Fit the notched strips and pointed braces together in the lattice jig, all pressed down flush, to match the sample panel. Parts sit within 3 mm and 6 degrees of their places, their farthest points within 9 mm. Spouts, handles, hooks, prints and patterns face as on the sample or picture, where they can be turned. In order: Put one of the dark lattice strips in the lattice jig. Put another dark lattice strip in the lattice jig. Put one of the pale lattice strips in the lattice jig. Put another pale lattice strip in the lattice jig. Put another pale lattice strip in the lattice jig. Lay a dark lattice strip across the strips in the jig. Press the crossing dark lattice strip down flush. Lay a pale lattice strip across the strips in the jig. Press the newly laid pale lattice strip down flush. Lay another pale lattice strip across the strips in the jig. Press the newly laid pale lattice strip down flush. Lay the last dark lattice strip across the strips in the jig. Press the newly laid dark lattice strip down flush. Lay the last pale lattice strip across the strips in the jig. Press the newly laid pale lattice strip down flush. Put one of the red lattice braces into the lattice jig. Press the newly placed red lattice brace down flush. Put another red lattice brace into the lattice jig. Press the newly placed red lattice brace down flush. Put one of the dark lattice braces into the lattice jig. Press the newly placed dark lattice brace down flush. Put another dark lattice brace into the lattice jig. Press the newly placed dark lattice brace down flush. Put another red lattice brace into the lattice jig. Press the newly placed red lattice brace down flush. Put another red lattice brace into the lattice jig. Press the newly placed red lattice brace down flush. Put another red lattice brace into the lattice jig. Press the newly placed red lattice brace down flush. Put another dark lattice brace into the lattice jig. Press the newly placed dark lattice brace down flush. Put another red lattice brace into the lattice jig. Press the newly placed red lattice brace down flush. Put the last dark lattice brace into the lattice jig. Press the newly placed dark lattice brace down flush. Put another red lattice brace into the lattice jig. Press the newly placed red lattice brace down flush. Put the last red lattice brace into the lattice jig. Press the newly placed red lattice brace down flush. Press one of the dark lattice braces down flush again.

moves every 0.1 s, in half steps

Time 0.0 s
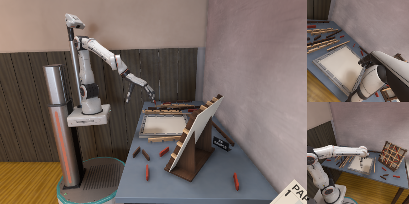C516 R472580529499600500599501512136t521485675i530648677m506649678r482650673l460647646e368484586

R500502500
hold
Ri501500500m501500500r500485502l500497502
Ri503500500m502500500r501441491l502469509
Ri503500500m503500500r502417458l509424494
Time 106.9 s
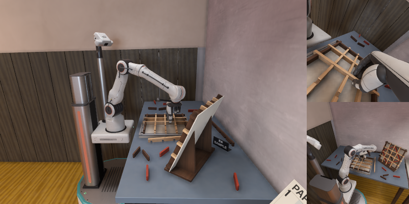C516 R525623544497600508502492600013t521549677i533584678m509584678r486557590l470556580e448526555

R472472511502500494500l501499503
R446486523r500500502l500500502
R434500532l500501502
R453510523
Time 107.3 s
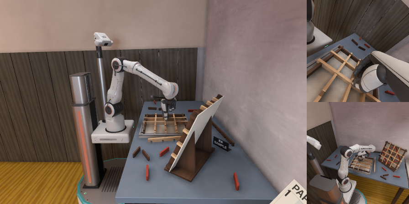C516 R515619549500600508502492600013t521549677i533584678m509584678r486557594l470555584e438521561

R483514508
R498516499
R500516500
R501516498
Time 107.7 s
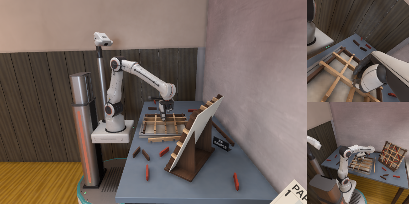C516 R513621550500600508502492600012t522550677i533584678m509584678r486557594l470555584e437521562

R501520498
hold
hold
Rt499496500
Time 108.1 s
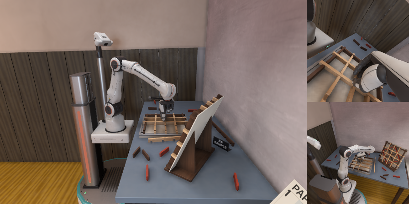C516 R513621549499600507502493600011t522552676i533584678m509584678r486557594l470555584e437521561

Rt498496501
R497516503t498495501
R497504503
R501492504
R513474499504506501500t499496501
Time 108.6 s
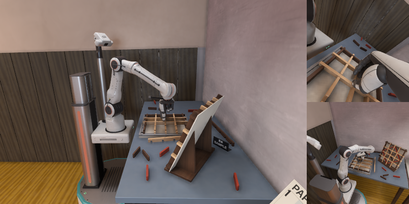C516 R513620550499600508502492600015t521548677i533584678m509584678r486557594l470555584e437521562

R527462493504512501500t500500501
R550474482502524499500t501502500
R571494475502534499500
R580502472504538499500
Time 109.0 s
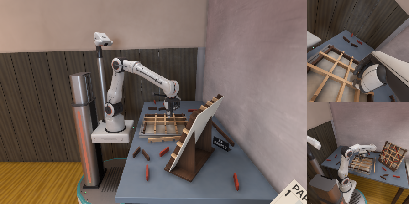C516 R526615546500599510521490597014t521549677i533584678m509584678r486557594l470555584e440522559

R582502472505538497500
R582502472503538495500
R582502472502540494500
R582502472502540494500
